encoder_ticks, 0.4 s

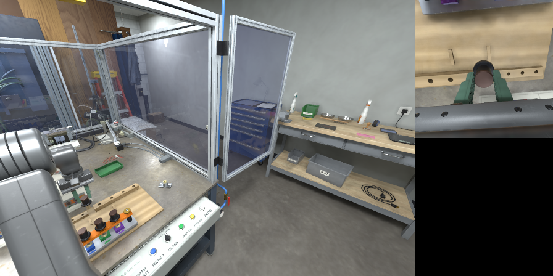R joints 2 46 62 0 72 -2, 663 -84 162, 0 0 -100, -1 100 0, 29. Torso joints 432. Base. Camera -105 -69 707, 61 -67 -42, -74 -67 0
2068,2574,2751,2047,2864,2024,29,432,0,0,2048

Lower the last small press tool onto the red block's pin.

2002,2454,2937,2049,2801,2089,19,432,0,0,2048
